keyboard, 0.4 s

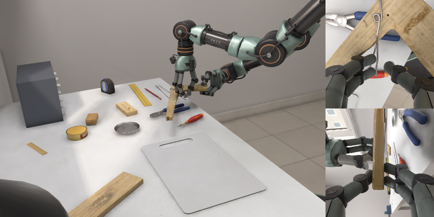R 141 459 1291, -59 -1 -81, 0 100 -2, 9, tips 0 -14 145, 12 12 146, -12 11 146. L 64 452 1219, -2 100 -4, 80 4 60, 12, tips 0 15 146, 12 -13 147, -12 -14 147. Camera 1302, -2 39 92, 100 6 0

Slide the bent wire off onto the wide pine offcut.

R> x9 L> x12 thumb 0 -5 0 index 0 4 0 middle 0 4 0
